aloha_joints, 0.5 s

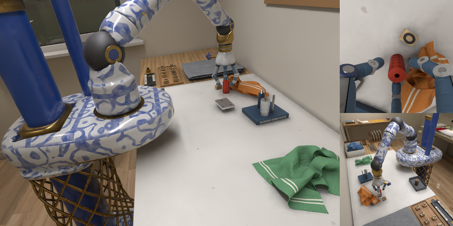R joints -35 55 0 79 0 46 24, 516 313 56, 0 -1 -100, 98 19 0, 50, tips 0 -33 147, 28 17 147, -28 17 146. Torso joints 580. Base. Camera 184 -614 463, 4 87 -49, 98 -12 -13
[-0.609, 0.952, -0.007, 1.386, -0.005, 0.806, 0.421, 0.35, 0.000, -0.033, 0.147, 0.028, 0.017, 0.147, -0.028, 0.017, 0.146, 0.580, 0.000, 0.000, 0.000]

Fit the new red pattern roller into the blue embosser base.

[-0.607, 0.951, -0.007, 1.385, -0.005, 0.807, 0.419, 0.26, 0.000, -0.025, 0.147, 0.022, 0.013, 0.147, -0.023, 0.014, 0.146, 0.580, 0.000, 0.000, 0.000]
